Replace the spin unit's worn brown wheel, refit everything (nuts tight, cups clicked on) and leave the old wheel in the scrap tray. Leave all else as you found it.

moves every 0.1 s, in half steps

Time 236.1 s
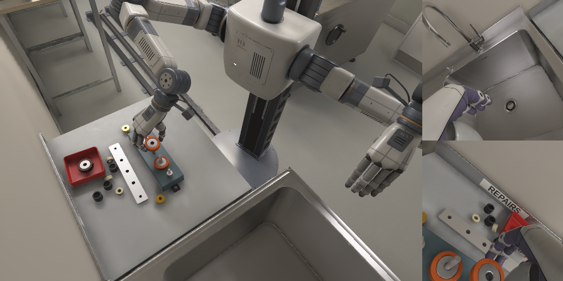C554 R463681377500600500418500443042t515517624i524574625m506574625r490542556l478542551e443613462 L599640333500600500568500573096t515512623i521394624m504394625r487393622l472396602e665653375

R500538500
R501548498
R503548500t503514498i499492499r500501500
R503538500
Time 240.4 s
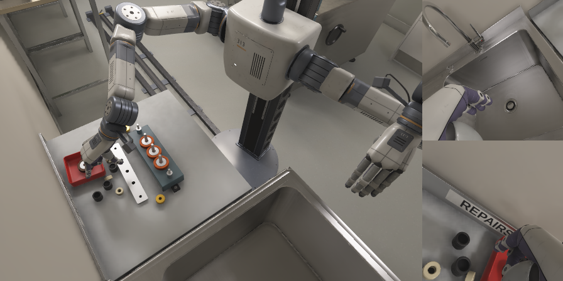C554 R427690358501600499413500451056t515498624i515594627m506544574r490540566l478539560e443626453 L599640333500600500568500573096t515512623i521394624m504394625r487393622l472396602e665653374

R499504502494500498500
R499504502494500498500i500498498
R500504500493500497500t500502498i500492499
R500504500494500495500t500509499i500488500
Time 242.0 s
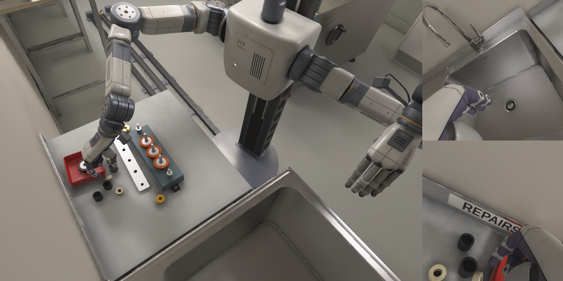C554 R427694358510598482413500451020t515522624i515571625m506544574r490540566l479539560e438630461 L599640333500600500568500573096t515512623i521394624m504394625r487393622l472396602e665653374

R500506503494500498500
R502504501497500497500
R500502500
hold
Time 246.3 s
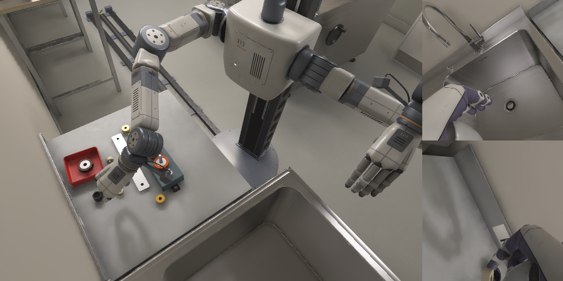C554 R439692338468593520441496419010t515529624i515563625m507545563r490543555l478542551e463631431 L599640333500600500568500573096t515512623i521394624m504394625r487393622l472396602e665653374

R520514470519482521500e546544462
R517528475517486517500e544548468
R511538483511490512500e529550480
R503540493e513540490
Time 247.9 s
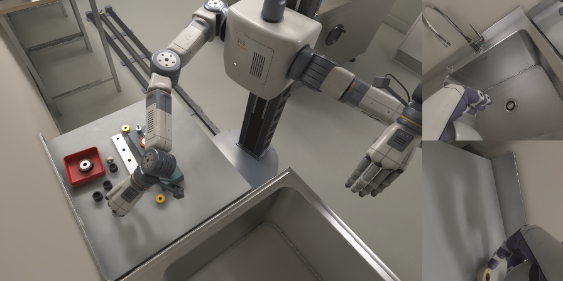C554 R442701333454585526450500413016t515525624i515567625m507545563r490543555l478542551e472646424 L599640333500600500568500573096t515512623i521394624m504394625r487393622l472396602e665652375

R497460503498502499500t500498500i500503500m500499505r500498504l500498504e488494506
R497446510497504497500m500499506l500499503e477480512
R487448528491510492500i500502500m500500506r500498506l500499504
R482468547486514486500m500500506r500499504
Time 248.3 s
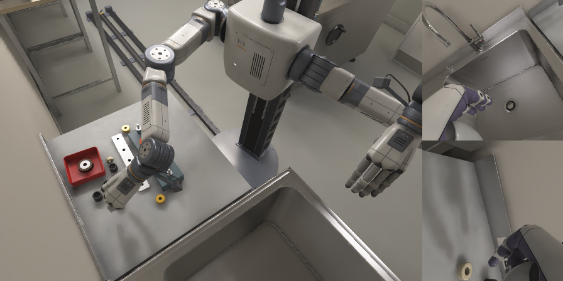C554 R441692336457587525448499415019t515523624i515570625m507544568r490541560l478541554e466643427 L599640333500600500568500573096t515512623i521394624m504394625r487393622l472396602e665652375

R473486558484520482500m500500505l501498504
R472496563484522479500m500499504r500500502
R474502564484522479500r500500502l501499503
R474502564481522479500r500500502
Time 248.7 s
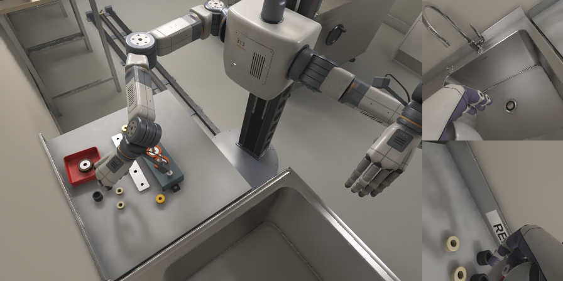C554 R436690348473594519435497424019t515523624i515571625m507543574r490540564l479539558e451641441 L599640333500600500568500573096t515512623i521394624m504394625r487393622l472396602e665653375

R473504565481522479500r500500502
R473504565484522479500
R473504565484522479500
R474502564482520481500
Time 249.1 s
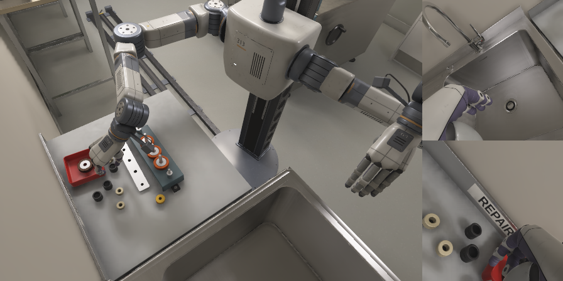C554 R431691362489599509424498435019t515523624i515571625m507543574r490540566l479539559e439643456 L599640333500600500568500573096t515512623i521394624m504394625r487393622l472396602e665653375

R478502556484518482500
R482502545489514486500
R490502525493508492500
hold
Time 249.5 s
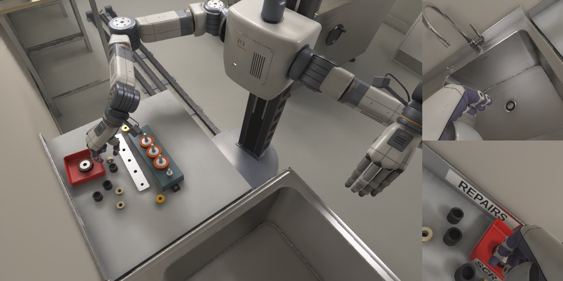C554 R427691371500600500417500444019t515523624i515571625m507543574r490540566l479539559e433645467 L599640333500600500568500573096t515512623i521394624m504394625r487393622l472396602e665653375

hold
hold
hold
R500502500t500504500i500496500
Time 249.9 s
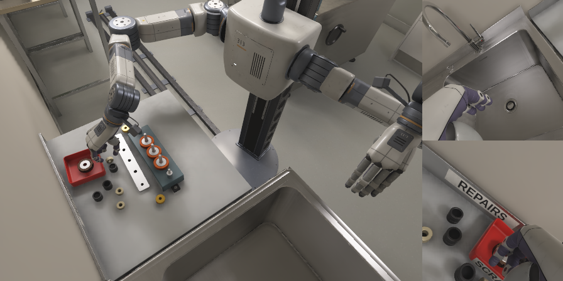C554 R427691371500600500417500444019t515523624i515571625m507543574r490540566l479539559e433645467 L599640333500600500568500573096t515512623i521394624m504394625r487393622l472396602e665653375

R500504500
R500506500t500504500i500496500
R500506500t500504500i500496500
R500506500i500496500
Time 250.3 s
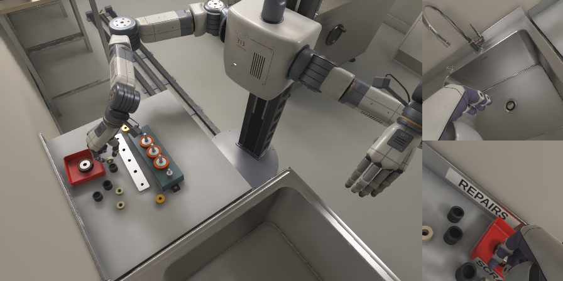C554 R427693371500600500417500444011t515529624i515566625m507543574r490540566l479539559e433645467 L599640333500600500568500573096t515512623i521394624m504394625r487393622l472396602e665652375

R500508500t500503500i500496500
R500510500t500503500i500496500
R500510500t500503500i500496500
R500508500t499503500i500496500
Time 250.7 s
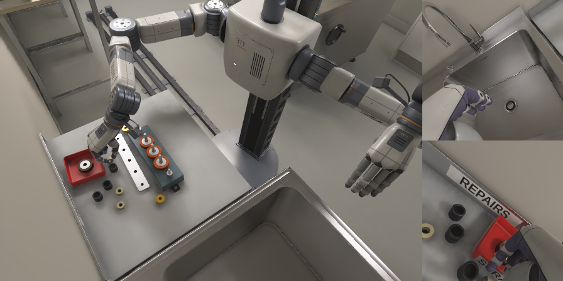C554 R427694371500600500417500444005t515532624i516561625m507543574r490540566l479539559e433646467 L599640333500600500568500573096t515512623i521394624m504394625r487393622l472396602e665652375

R500506500t499504500i500496500
R500504500t500504500i501496500
R500504500t500504500i500495500
R500510500t500504500i500495500
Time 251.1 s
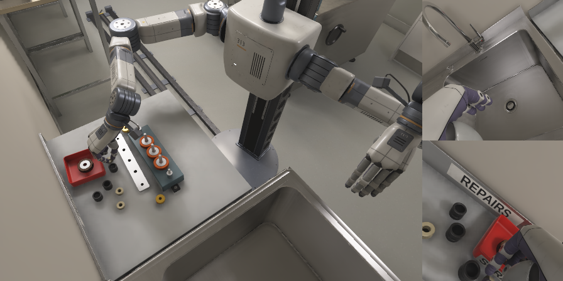C554 R427695371500600500417500444000t515536624i516557625m507543574r490540566l479539559e434647467 L599640333500600500568500573096t515512623i521394624m504394625r487393622l472396602e665652375

R499514502t500504500i500495500
R497512507t500504500i501496500
R493506512t500504500
R490502515t500501499i500497499
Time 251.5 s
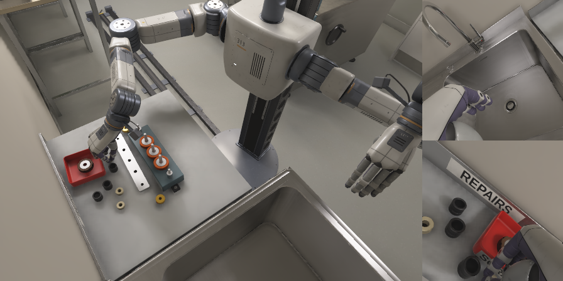C554 R426697372500600500417500444000t515540625i517553626m507543574r490540566l479539559e433648469 L599640333500600500568500573096t515512623i521394624m504394625r487393622l472396602e665652375

R490500515t500507498i501491497m500500499r500500499l500500499
R493494512t501511496i502488495m500500497r500500497l501500497
R497486507t501512496i502487495
R505480504t502513495i503487495m500500497r500500497l501501497
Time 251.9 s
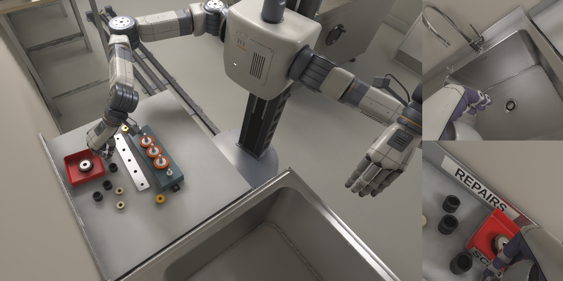C554 R425696375500600500417500444000t515541624i517550625m507543571r491540563l479539557e432647471 L599640333500600500568500573096t515512623i521394624m504394625r487393622l472396602e665653375

R517480501t502515495i503485494m500500497r500500497l501500497
R544484500t502514495i502485494m500500497l500500498
R568492501m500500497r499500497l500500498
R576498502500498500500t502510497i502489496m500500497r499500497l500500498
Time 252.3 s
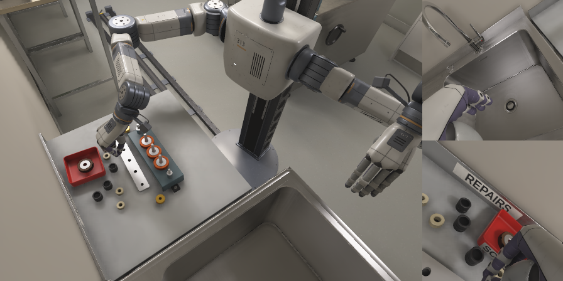C554 R435693375500600500417500444000t514541624i517550625m507543568r490540559l479539554e432646470 L599640333500600500568500573096t515512623i521394624m504394625r487393622l472396602e665653375

R567502503t501503499i501496499m500500497l500501498
R543510501i500497499m500501498r500501499l500501499
R520520501t500503498i499498499m500501500r500502501l500501501
R506516499i500498499m500500502r500501502l500500502
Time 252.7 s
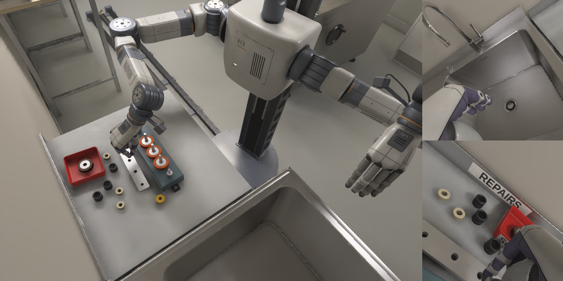C554 R443696375500600500418500443000t514539624i517550625m507544566r490541559l479540553e433647468 L599640333500600500568500573096t515512623i521394624m504394625r487393622l472396602e665652375

Rm500500503r500500502l500500502
R500500500m500500503r500500502l501500502
hold
hold
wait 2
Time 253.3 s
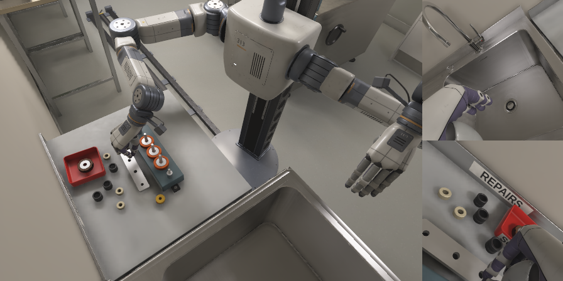C554 R443696375500600500418500443000t514538624i518549625m507544569r490541561l479540555e433647468 L599640333500600500568500573096t515512623i521394624m504394625r487393622l472396602e665652375

R492506494
R484514487i500501500
R484520487t500504499m500500499
R489518491
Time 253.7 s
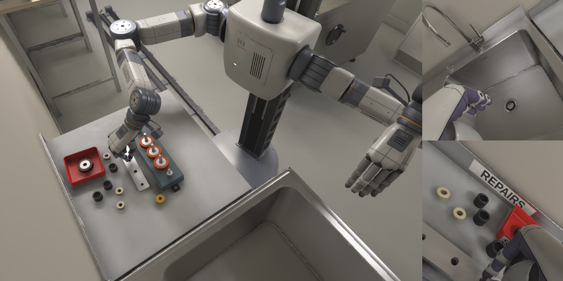C554 R441699373500600500418500443000t514538624i518549625m507544569r490541561l479540555e434648467 L599640333500600500568500573096t515512623i521394624m504394625r487393622l472396602e665652375

R495516496
R500512497
R504510488t501506497i501499499m500500501
R507510475t502510496i502494497m499500500r500500499l500500499
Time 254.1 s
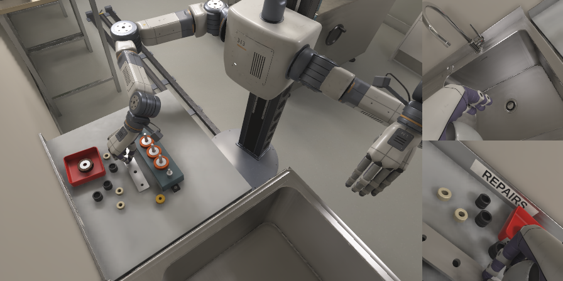C554 R441700371500600500418500443000t513538623i518548625m507544569r490541561l479540555e434649466 L599640333500600500568500573096t515512623i521394624m504394625r487393622l472396602e665652375

R509510466t503511496i502493497m500500498r500500498l500500498
R511508465t502506498i500498498m500500498
R509508464i499499499m500500499l500500499
R505508463i499500499m500500501r500500501l500500501
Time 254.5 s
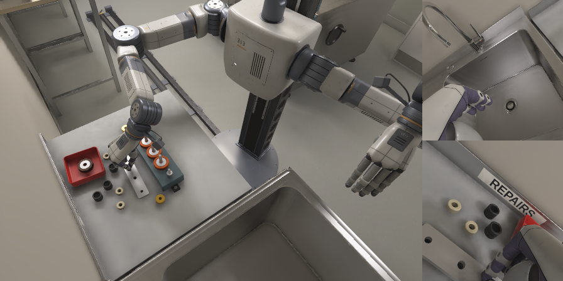C554 R443700364500600500418500443000t511539623i519546624m506544567r490541559l479540554e437649459 L599640333500600500568500573096t515512623i521394624m504394625r487393622l472396602e665653375

R503508464i500500499
R501508467
R501500480i501500499
R502492491i501501499
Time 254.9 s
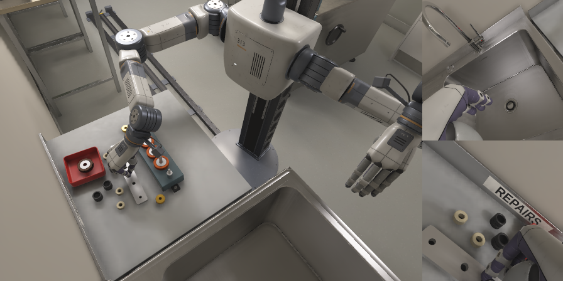C554 R443700359500600500418500443000t511539623i519546624m506544568r490541560l478540555e440649454 L599640333500600500568500573096t515512623i521394624m504394625r487393622l472396602e665653375

R502472501t503502499i500504500
R505456507i499505501e496484505
R508456509e496484505
R507470508e497488503
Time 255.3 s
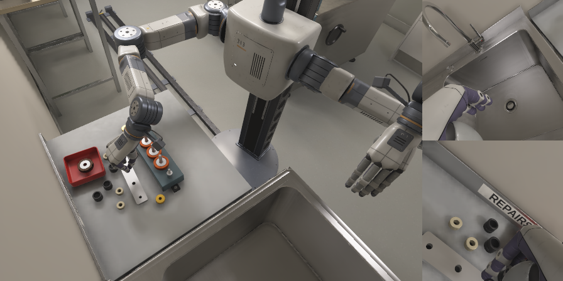C554 R444692360500600500418500443000t512538623i519548625m506544568r490541560l478540555e440646455 L599640333500600500568500573096t515512623i521394624m504394625r487393622l472396602e665653374

R502484504e499492502
Re500496500
hold
hold
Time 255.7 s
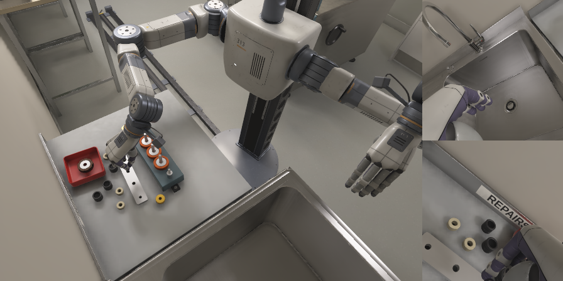C554 R444691361500600500418500443000t512538622i519548625m506544568r490541560l478540555e440645455 L599640333500600500568500573096t515512623i521394624m504394625r487393622l472396602e665653374

hold
Rt502500500i501506501
Rt501491502i499519504m500500501
Rt499469504i499537504m500500503r500500502l501500501
Rt501457502i497548500m500500505r500499503l500500502
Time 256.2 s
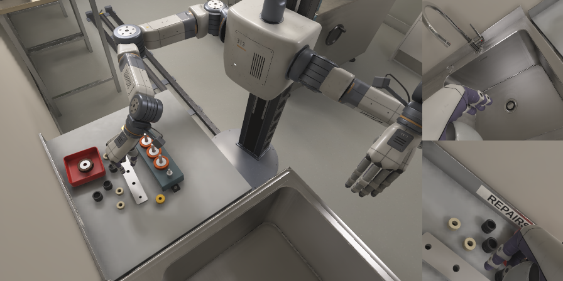C554 R444691361500600500418500443023t512519626i518571629m506544570r490541561l479540555e440645455 L599640333500600500568500573096t515512623i521394624m504394625r487393622l472396602e665653375

Rt502458497i498542496m500500505r500498504l500500503
Ri498524495
Ri499513496r500500502l500500502
Rt500497499i499506498
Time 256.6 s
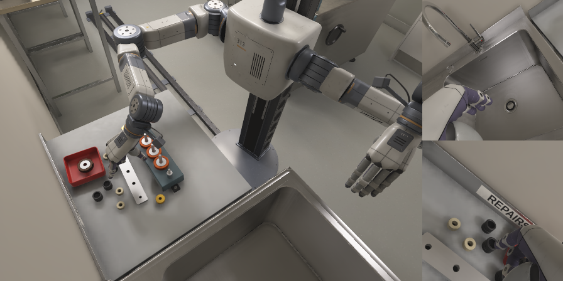C554 R444691361500600500418500443073t514486622i516604624m506544574r490540565l478540558e440645455 L599640333500600500568500573096t515512623i521394624m504394625r487393622l472396602e665653374

Rr500501501l501499502
Rt500512502i499490502
R499500502500502500500
Rt501513501i500489501
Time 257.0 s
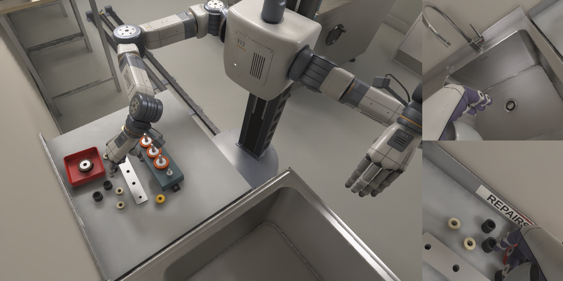C554 R444691361500600500417500444058t514497624i515596626m506544574r490540566l479539560e440645455 L599640333500600500568500573096t515512623i521394624m504394625r487393622l472396602e665653374

R499502504500502500500t501510496i500489494
R499502504500502500500t501511490i500490491
R497504503500504500500t501513483i501487483
R497504503t500509487i500494490
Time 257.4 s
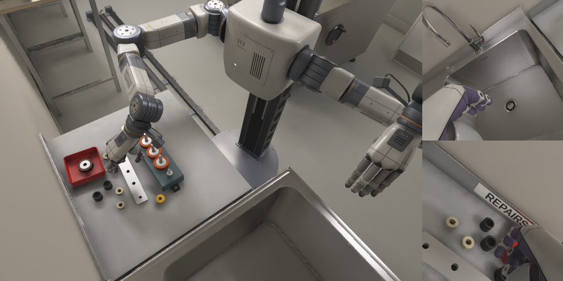C554 R444691361500600500416500445034t516513612i516580612m506544574r490540566l479539560e439645455 L599640333500600500568500573096t515512623i521394624m504394625r487393622l472396602e665653374

R497504503t500506492i500496493
R497504503500502500500t499502499i499500500
R497506503t500504500i500496500m500500499r500500499l500500499
R499506504500502500500t500501500i500499499m500499500r499500500
